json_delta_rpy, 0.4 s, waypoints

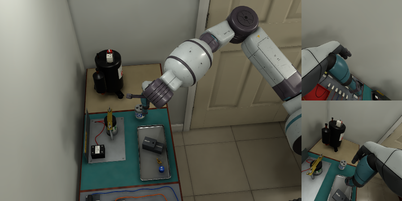R 744 -384 242, 17 -2 -99, -6 -100 1, 36, tips 21 19 153, 22 97 155, 9 54 93. L 717 280 424, 47 -76 -44, -79 -59 17, 119, tips 21 13 152, 30 -130 154, 6 -130 154. Base. Camera 717 427 1259, 0 -63 -77, -100 1 -1

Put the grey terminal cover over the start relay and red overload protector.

{"right": {"position": {"x": -32.2, "y": 69.1, "z": -145.7}, "rotation": {"roll": 1.0, "pitch": 9.9, "yaw": -16.9}, "grip": 0.31, "thumb": {"thumb_x": 0.1, "thumb_y": 0.6, "thumb_z": 0.0}, "index": {"index_x": 0.0, "index_y": 0.2, "index_z": 0.0}, "middle": {"middle_x": 0.0, "middle_y": -0.1, "middle_z": -0.2}}, "left": {"position": {"x": 0.1, "y": -0.1, "z": 0.0}}}
